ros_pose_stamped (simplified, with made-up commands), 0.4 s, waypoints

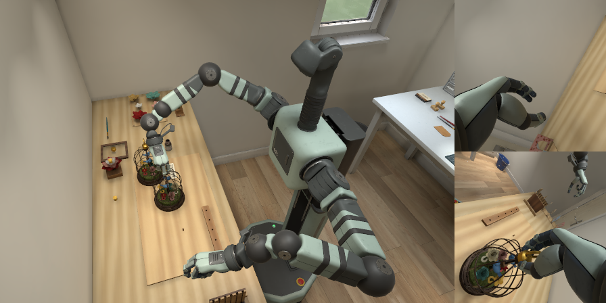R 551 -152 208, 0 0 -100, -10 99 0, 15, tips 11 24 104, 21 51 105, 4 52 105, -9 36 47. L 530 329 303, 42 2 -91, -88 27 -40, 32, tips 12 -17 104, 20 -62 105, 6 -62 105, -8 -33 55. Base. Camera 579 655 1113, -24 -66 -71, -95 30 4
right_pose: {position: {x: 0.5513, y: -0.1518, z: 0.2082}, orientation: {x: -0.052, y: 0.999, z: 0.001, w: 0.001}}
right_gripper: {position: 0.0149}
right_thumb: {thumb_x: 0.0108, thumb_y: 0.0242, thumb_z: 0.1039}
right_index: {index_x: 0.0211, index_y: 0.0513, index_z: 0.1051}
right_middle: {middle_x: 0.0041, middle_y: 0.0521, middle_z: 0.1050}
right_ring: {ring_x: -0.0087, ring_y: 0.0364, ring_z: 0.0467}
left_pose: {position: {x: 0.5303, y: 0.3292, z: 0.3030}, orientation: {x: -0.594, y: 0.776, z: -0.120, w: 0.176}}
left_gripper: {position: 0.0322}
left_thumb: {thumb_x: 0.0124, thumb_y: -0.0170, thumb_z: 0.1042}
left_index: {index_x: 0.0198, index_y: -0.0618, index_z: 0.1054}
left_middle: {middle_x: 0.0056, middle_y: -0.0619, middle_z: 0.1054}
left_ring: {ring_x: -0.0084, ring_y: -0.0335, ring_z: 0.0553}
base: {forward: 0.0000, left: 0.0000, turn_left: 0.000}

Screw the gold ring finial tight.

right_pose: {position: {x: 0.5514, y: -0.1527, z: 0.2077}, orientation: {x: -0.048, y: 0.999, z: 0.001, w: 0.000}}
right_gripper: {position: 0.0152}
right_thumb: {thumb_x: 0.0107, thumb_y: 0.0232, thumb_z: 0.1039}
right_index: {index_x: 0.0210, index_y: 0.0525, index_z: 0.1051}
right_middle: {middle_x: 0.0040, middle_y: 0.0520, middle_z: 0.1047}
right_ring: {ring_x: -0.0087, ring_y: 0.0364, ring_z: 0.0466}
left_pose: {position: {x: 0.5309, y: 0.3290, z: 0.3028}, orientation: {x: -0.594, y: 0.776, z: -0.120, w: 0.176}}
left_gripper: {position: 0.0324}
left_thumb: {thumb_x: 0.0125, thumb_y: -0.0169, thumb_z: 0.1042}
left_index: {index_x: 0.0198, index_y: -0.0619, index_z: 0.1054}
left_middle: {middle_x: 0.0055, middle_y: -0.0618, middle_z: 0.1055}
left_ring: {ring_x: -0.0084, ring_y: -0.0334, ring_z: 0.0553}
base: {forward: 0.0000, left: -0.0001, turn_left: 0.000}
